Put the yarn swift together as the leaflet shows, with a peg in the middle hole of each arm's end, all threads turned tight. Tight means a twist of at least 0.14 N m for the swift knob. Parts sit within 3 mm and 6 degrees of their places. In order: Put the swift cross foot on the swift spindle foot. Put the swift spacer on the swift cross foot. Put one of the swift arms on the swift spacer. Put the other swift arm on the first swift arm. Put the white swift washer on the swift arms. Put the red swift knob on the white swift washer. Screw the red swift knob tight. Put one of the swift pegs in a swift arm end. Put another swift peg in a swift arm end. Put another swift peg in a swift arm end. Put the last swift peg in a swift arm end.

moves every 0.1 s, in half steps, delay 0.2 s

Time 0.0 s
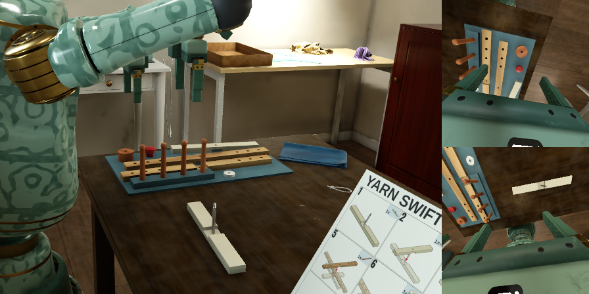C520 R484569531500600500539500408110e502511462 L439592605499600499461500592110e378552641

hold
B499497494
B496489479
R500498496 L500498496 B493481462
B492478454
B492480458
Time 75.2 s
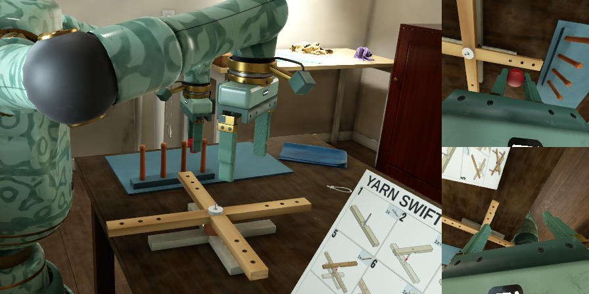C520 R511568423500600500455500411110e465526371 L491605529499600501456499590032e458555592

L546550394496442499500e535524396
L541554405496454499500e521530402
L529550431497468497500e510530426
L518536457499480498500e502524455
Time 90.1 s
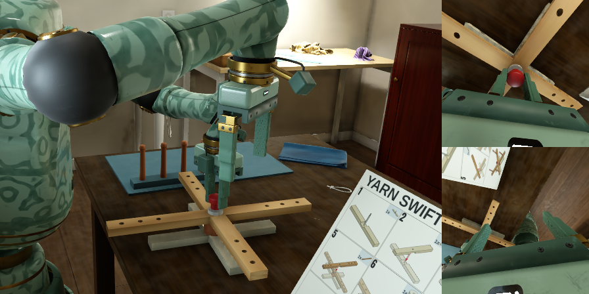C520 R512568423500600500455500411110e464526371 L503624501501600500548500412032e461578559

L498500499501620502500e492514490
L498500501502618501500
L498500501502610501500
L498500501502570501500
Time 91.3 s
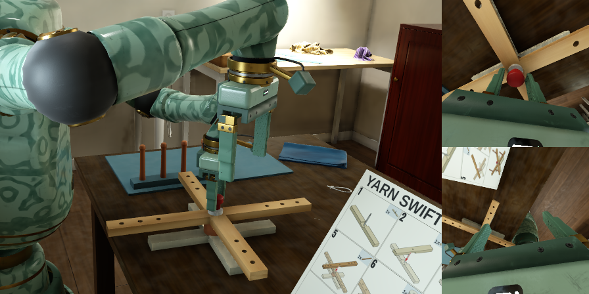C520 R512568423500600500455500411110e464526371 L503624501500600500487500401044e460579558

L498498499500382500500
L498498499498382499500
L500498500498382499500
L500500500500380500500
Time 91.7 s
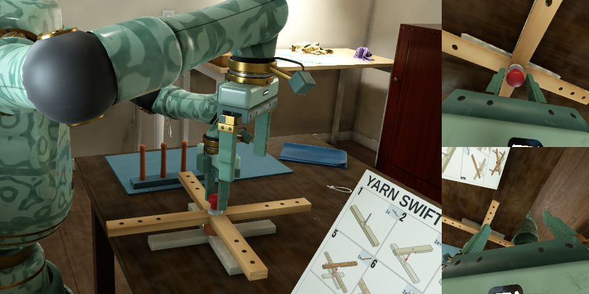C520 R512568423500600500455500411110e464526371 L503624501500600500568500427044e461577559

L500500500500382500500e505492504
L498498499498382499500
L499498502498382499500
L499498502500382500500
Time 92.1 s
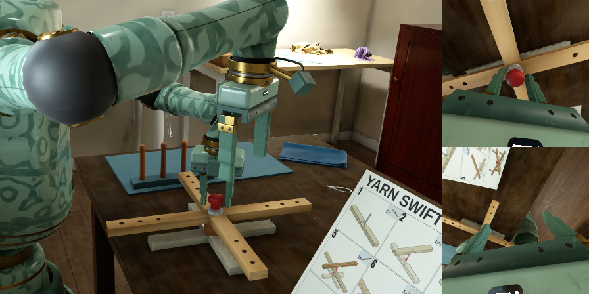C520 R512569423500600500455500411110e465526371 L503624501500600500600500506044e463574560

L498500499500382500500
L498498499498382499500e503490503
L498498499498382499500
L500498500498382499500
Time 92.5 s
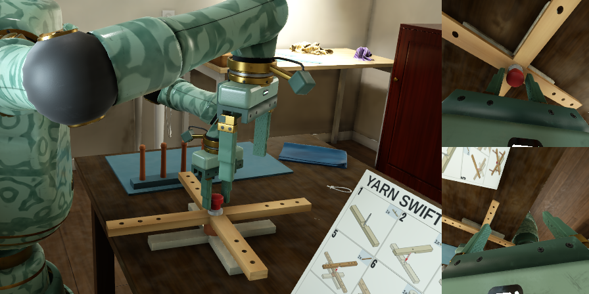C520 R512568423500600500455500411110e464526371 L503624501500600500560500580044e464571561

L500498500500382500500
L500500500500382500500
L498498499498382499500
L498498499498384499500e503488505
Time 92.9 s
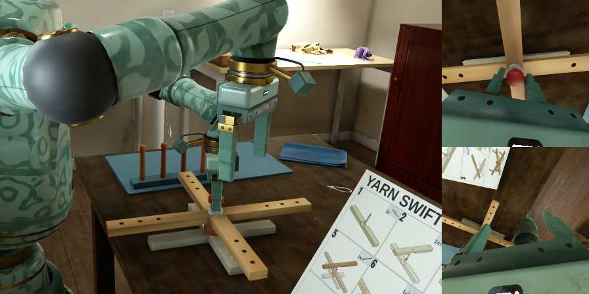C520 R512568423500600500455500411110e464526371 L503624501500600501476499597044e465567562

L500498500498392499500
L500500500500430500500
hold
L498498499
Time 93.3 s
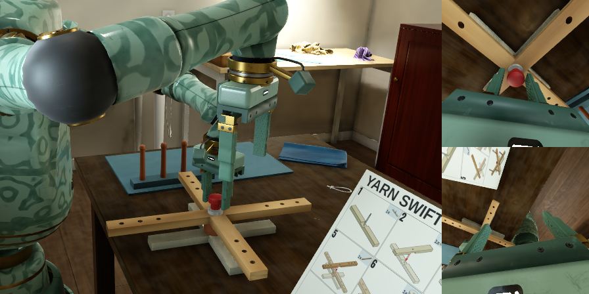C520 R512568423500600500455500411110e464526371 L503624501500600500418499557044e466565562

hold
L500498500501508498479
L500500500500546500500
L498500499500586500500
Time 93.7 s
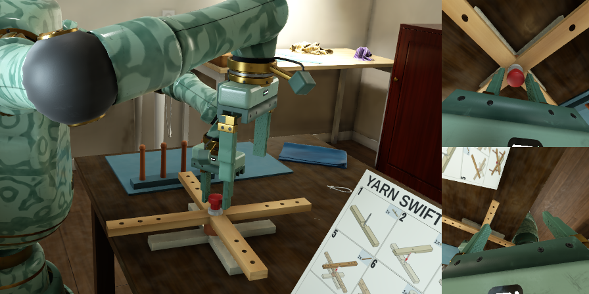C520 R512568423500600500455500411110e464526371 L503624501500600501418500557044e466564562

L498500499500606500500
L499504502502612501500
L499506502502612501500
L499508502502612501500
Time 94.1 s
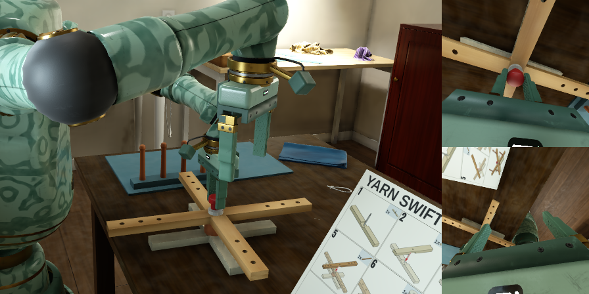C520 R512568423500600500455500411110e464526371 L503624501500600500476500597032e465567562

L499510502502610501500
L499510502504610501500
L499510502504612501500
L499510502502612501500
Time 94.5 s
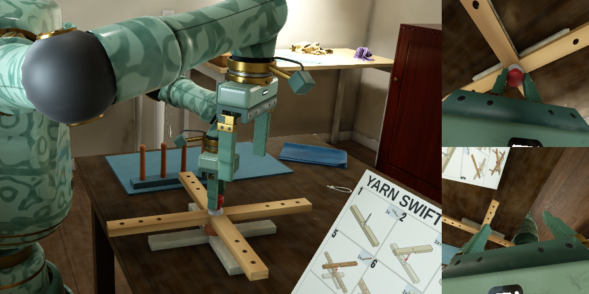C520 R511568423500600500455500411110e464526371 L503624501500600500555500584032e464570562

L499508502502612501500
L499510502502612501500
L498510501502612501500
L498508501502610501500
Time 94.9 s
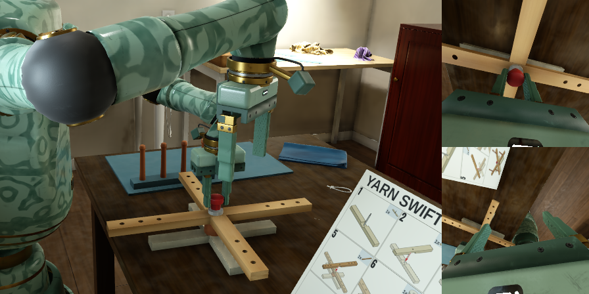C520 R511568423500600500455500411110e464526371 L503624501500600500599500516032e463572561

L498508501502612501500
L498510501502610501500
L498510501502610501500
L498508501502612501500
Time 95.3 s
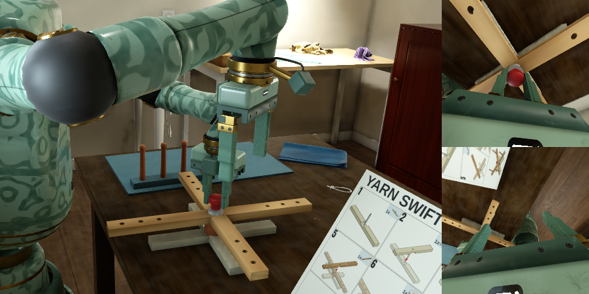C520 R511568423500600500455500411110e464526371 L503624501500600500579500438032e462574560

L498510501502612501500
L498510501502610501500
L498510501501600502500
L498510501501588502500
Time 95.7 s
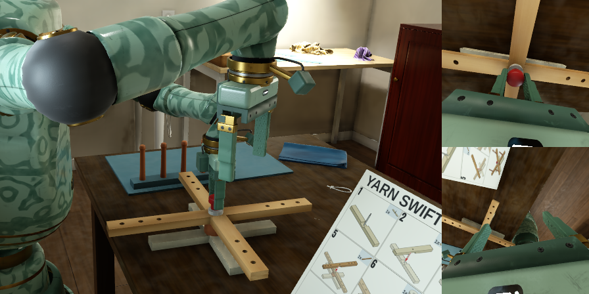C520 R511568423500600500455500411110e464526371 L503624501501600500508500400032e461576560

L498510501502574501500
L498508501502558501500
L498508501502534501500
hold
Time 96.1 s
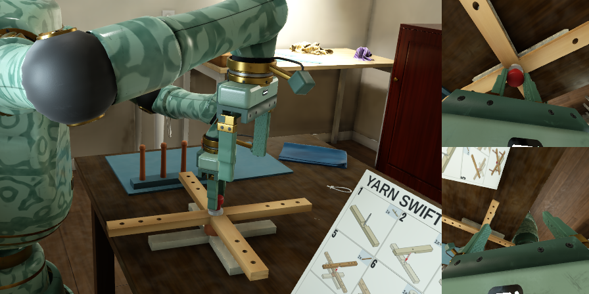C520 R511568423500600500455500411110e464526371 L503624501501600500454500411032e461577559

hold
L498508501502502501500
L498510501502518501500
L498510501502534501500
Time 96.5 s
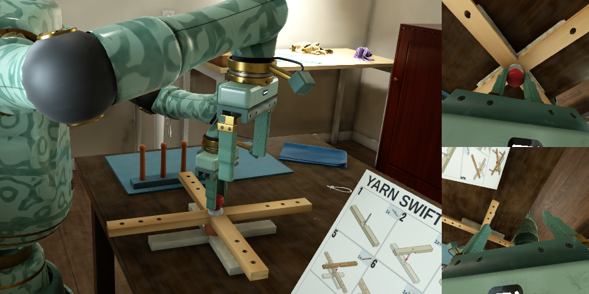C520 R511568423500600500455500411110e464526371 L503624501501600500449500414032e461578559

L498510501501538502500
L498510501499532502500
L498510501500520500500
hold
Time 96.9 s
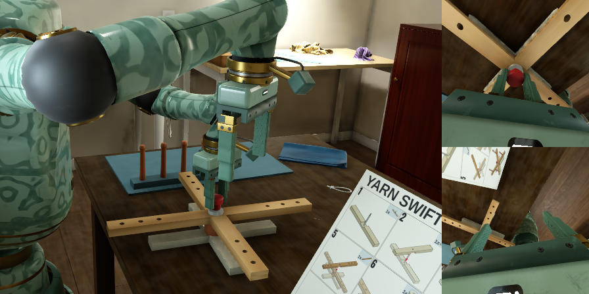C520 R511568423500600500455500411110e464526371 L503624501500600500430500429032e461578559

hold
L500500500500500500500
hold
hold
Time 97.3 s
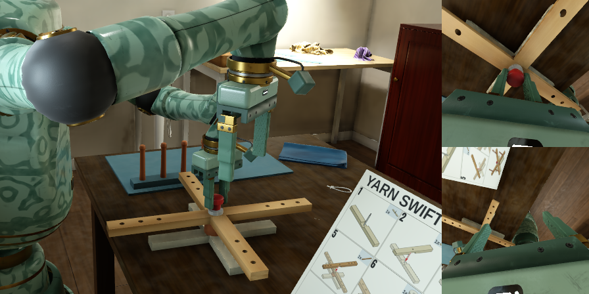C520 R511568423500600500455500411110e464526371 L503624501501600500427501431032e461578559

hold
L500500500500500500512
hold
hold
hold
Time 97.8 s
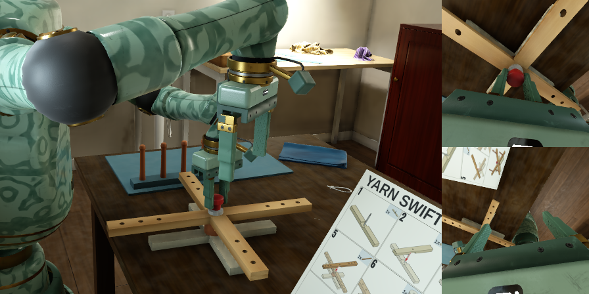C520 R511568423500600500455500411110e464526371 L503624501501600500427501431044e461578559

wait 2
L498480501
L498462501
L498454501
L498458499
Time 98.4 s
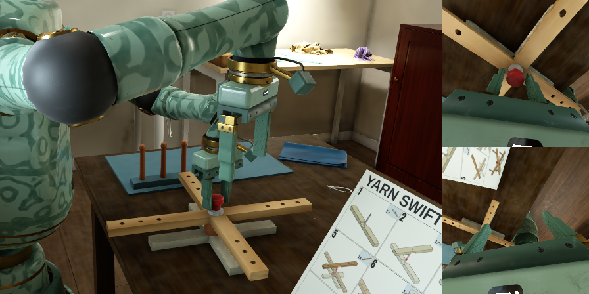C520 R512568423500600500455500411110e464526371 L503622501501600500427501431044e462576559

L500474500501500502500
L500490500
hold
hold
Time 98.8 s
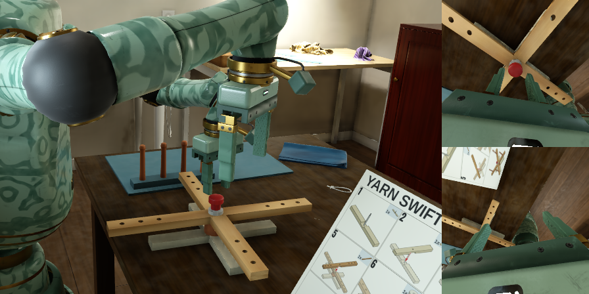C520 R511568423500600500455500411110e464526371 L503615501500600501427500431044e464572560

B500497500
B500489500
B501479500
B502469500
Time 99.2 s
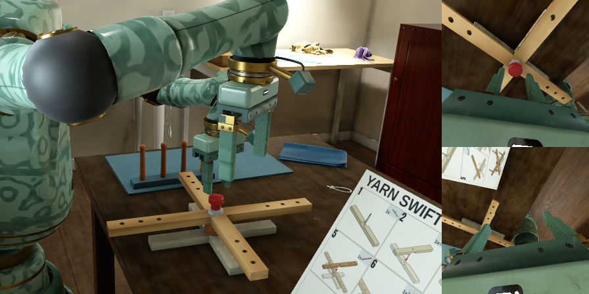C520 R512568422500600500455500411110e465526369 L503615499500600500427500431044e464572558

B502460500
B502454500
B502452500
B502454500
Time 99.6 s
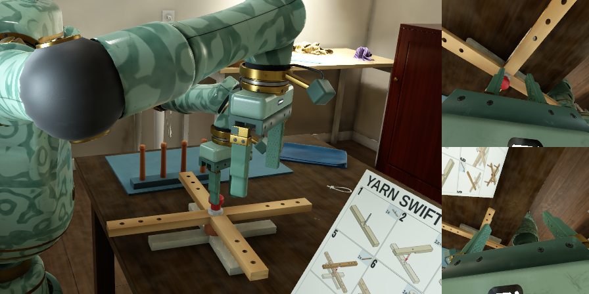C520 R517568406500600500455500411110e470526353 L508615484500600500427500431044e469572542

B502457500
B502464501
B501474500
B500485500
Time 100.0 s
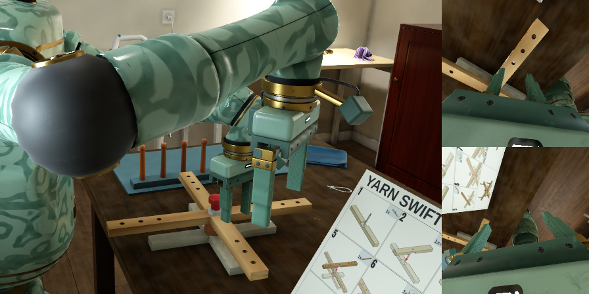C520 R522569389500600500455500411110e475526337 L514615466500600501427500431044e474572525

hold
hold
hold
hold
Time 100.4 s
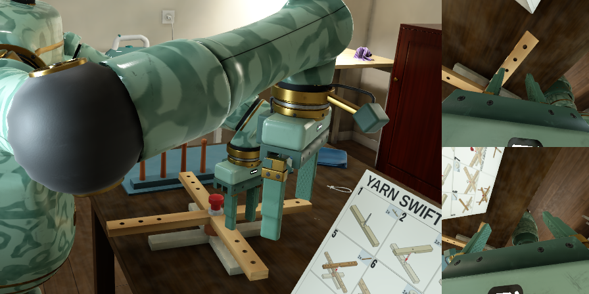C520 R523568385500600500455500411110e476526333 L515615463500600501427500431044e475572522

hold
hold
hold
L491482516500498500500
